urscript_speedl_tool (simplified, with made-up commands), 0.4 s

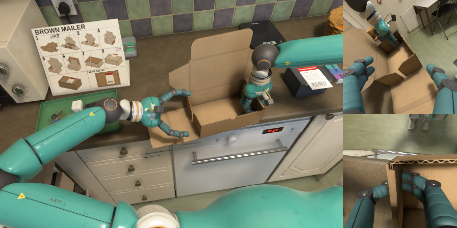R 264 646 520, 10 100 1, -96 10 -28, 3, tips 0 -11 143, 12 10 144, -12 9 143. L 14 562 442, 89 40 24, -4 58 -81, 110, tips 0 65 146, 12 -62 147, -12 -62 147. Base. Camera 1617, -4 79 62, 100 5 0

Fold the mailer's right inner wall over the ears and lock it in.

right: speedl(in_tool([0.000, 0.000, 0.000, 0.00, 0.00, 0.00]), a=5)
right: rq_move(255)
right: set_thumb([0.000, 0.000, 0.000])
right: set_index([0.000, 0.000, 0.000])
right: set_middle([0.000, -0.003, -0.003])
left: speedl(in_tool([0.053, -0.050, -0.014, -0.08, -0.09, 0.70]), a=5)
left: rq_move(50)
left: set_thumb([0.000, -0.015, -0.001])
left: set_index([0.000, 0.011, 0.001])
left: set_middle([0.000, 0.008, 0.001])
set_base([0.000, 0.000, 0.000])
